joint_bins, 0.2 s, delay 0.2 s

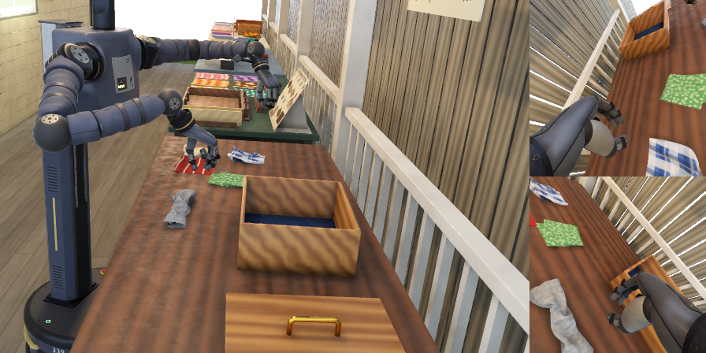R joints 45 59 -46 121 67 -67 9, 482 -197 167, 0 0 -100, 74 67 0, 21, tips 15 29 124, 24 65 126, 6 65 125, -10 40 66, -21 39 60. L joints 67 82 -61 101 100 -62 -19, 505 401 240, -1 0 -100, -82 58 1, 21, tips 16 -29 124, 23 -65 125, 7 -65 125, -10 -40 66, -21 -39 60. Torso joints 695. Base. Camera 1040 -1629 686, -23 91 -33, 96 27 8

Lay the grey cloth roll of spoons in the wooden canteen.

125 127 126 133 118 127 141 120 128 117 128 128 139 128 128 139 128 128 128 128 128 128 128 128 128 128 128 128 128 128 56 128 128 128 128 128 128 128 128 128 128 128 128 128 128 128 128 128 128 128
